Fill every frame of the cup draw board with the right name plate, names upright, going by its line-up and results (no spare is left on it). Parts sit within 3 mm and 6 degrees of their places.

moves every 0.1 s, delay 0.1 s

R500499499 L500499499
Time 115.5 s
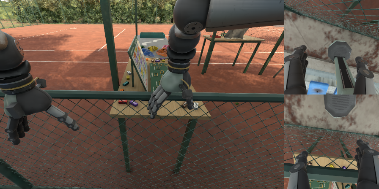C534 R527571332500600501402500482126t500425645i523574647m500574647r477574647e589490288 L430574308500600499598500518126t500576645i523426647m500426647r477426647e391492243 E490534

R500498499 L501498499
R501496499e499496501 L501495499e501496502
R501491499e499492501 L500491499e500492502
R501487499e499488502 L500488499e500488502
R500484498e499485502 L501485499e501484502
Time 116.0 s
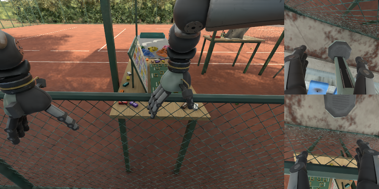C534 R527570332500600501402500482126t500425645i523574647m500574647r477574647e589490287 L430574308500600499598500518126t500576645i523426647m500426647r477426647e391492243 E490534

R500480499e499481501 L501480499e501480502
R500477499e498479501 L500476498e501479501
R500475499e498478499 L500474498e502478500
R500475499e498478500 L500475499e502478501
R501478498e499479501 L501478499e501479502
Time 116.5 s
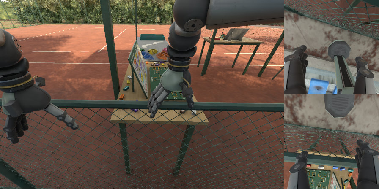C534 R527569332500600501402500482126t500425645i523574647m500574647r477574647e588489287 L430572308500600499598500518126t500576645i523426647m500426647r477426647e391491243 E490534

R501478499e499480501 L501478499e501479502
R501480499e499480501 L500480499e501480502
R500480499e499480501 L500480499e500480502
R500479499e499480501 L500479499e501480502
R500480498e499481502 L501479498e501480502
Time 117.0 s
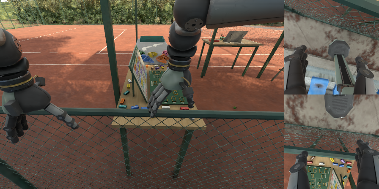C534 R527569332500600501402500482126t500425645i523574647m500574647r477574647e588489287 L430572308500600499598500518126t500576645i523426647m500426647r477426647e391491243 E490534

R500479498e499480501 L501479498e501479502
R501479499e499480501 L500479499e500480502
R501480499e499480502 L500480499e500480502
R500479499e499480502 L501479499e501479502
R500477499e498478501 L501477499e501478502
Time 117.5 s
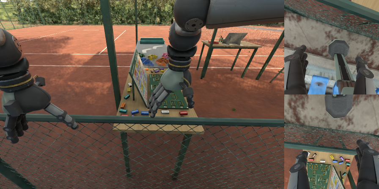C534 R527569332500600500402500482126t500425645i523574647m500574647r477574647e589491287 L430572308500600499598500518126t500576645i523426647m500426647r477426647e391493243 E490534

R501478499e498479501 L500478499e501479502
R501480498e499480501 L500480498e500480502
R500479498e499480501 L501479498e501480502
R500478499e498480501 L501478499e501479502
R500479499e498480502 L500479499e501479502
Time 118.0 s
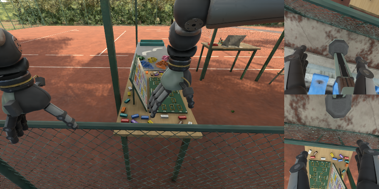C534 R527569332500600501402500482126t500425645i523574647m500574647r477574647e589491287 L430572308500600499598500518126t500576645i523426647m500426647r477426647e391492243 E490534

R501480499e499480502 L500480499e501480502
R501479499e499480501 L500479499e501480502
R500479499e499480501 L501479499e501480502
R500480498e499480502 L501480498e500480502
R500478498e498479501 L501478498e501479502
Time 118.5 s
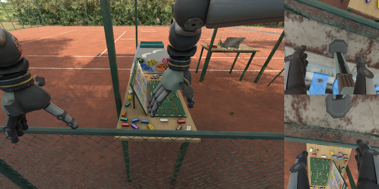C534 R527569332500600501402500482126t500425645i523574647m500574647r477574647e589489287 L430572308500600499598500518126t500576645i523426647m500426647r477426647e391491243 E490534

R501479499e499480501 L500479499e501480502
R501479499e499480501 L500479499e501480502
R501480498e499481502 L501480499e501480502
R500479499e498480501 L501479499e501479502
R500481499e498480502 L500480498e500481502
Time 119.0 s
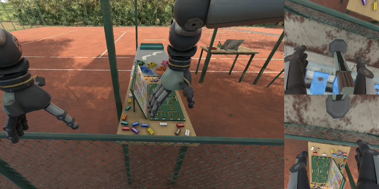C534 R527569332500600501402500482126t500425645i523574647m500574647r477574647e589489287 L430572308500600499598500518126t500576645i523426647m500426647r477426647e391491243 E490534

R500483498e499482503 L500483498e499482503
R501487498e500484504 L501487498e499484504
R501491499e500489503 L501491499e500489503
hold
R500498499
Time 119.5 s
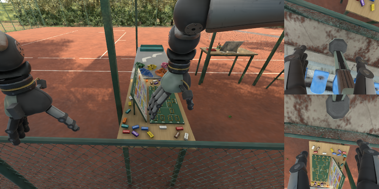C534 R527571332500600500402500482126t500425645i523574647m500574647r477574647e589490288 L430574308500600499598500518126t500576645i523426647m500426647r477426647e391492243 E490534

hold
hold
L500498498
hold
B500500498
